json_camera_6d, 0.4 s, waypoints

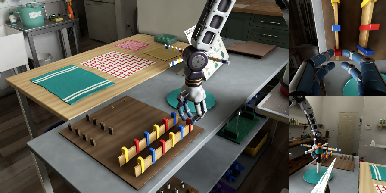R 185 84 998, 4 87 49, -74 -30 60, 17, tips 18 -15 147, 18 18 146, -18 16 146, -18 -15 147. Base. Camera 1499, -4 -87 -49
{"arm": {"position": [0.185, 0.084, 0.998], "rotation": [-0.670, 0.388, -0.632, -0.741, -0.300, 0.601], "gripper": 0.017, "thumb": [0.018, -0.015, 0.147], "index": [0.018, 0.018, 0.146], "middle": [-0.018, 0.016, 0.146], "ring": [-0.018, -0.015, 0.147]}, "base": [0.000, 0.000, 0.000]}

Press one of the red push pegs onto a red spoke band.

{"arm": {"position": [0.184, 0.072, 0.992], "rotation": [-0.674, 0.386, -0.630, -0.738, -0.302, 0.604], "gripper": 0.000, "thumb": [0.018, 0.000, 0.140], "index": [0.018, 0.000, 0.139], "middle": [-0.018, -0.004, 0.138], "ring": [-0.018, 0.004, 0.138]}, "base": [0.000, 0.000, 0.000]}
